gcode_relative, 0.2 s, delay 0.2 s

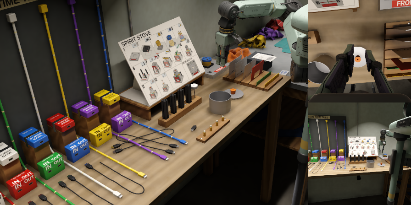R 573 124 1020, 12 -1 -99, 8 -100 2, 24. Base. Camera -483 1326 1703, 70 -52 -49, -63 -78 -8

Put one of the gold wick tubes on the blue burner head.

G91 G1 X-37.9 Y41.1 Z-7.1 A-0.1 B-0.8 C1.2 S24.0
